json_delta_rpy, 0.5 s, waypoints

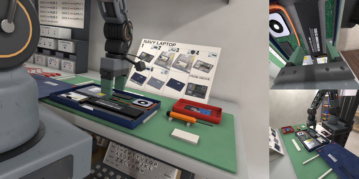R 422 88 89, 0 0 -100, -98 -19 0, 68. Base. Camera -6 -317 257, 78 57 -27, 62 -78 12

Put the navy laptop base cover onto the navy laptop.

{"arm": {"position": {"x": 1.0, "y": 0.2, "z": 7.9}, "rotation": {"roll": 0.0, "pitch": 0.1, "yaw": 0.0}}, "base": {"forward": -0.5, "left": 0.0, "turn_left": 0.0}}
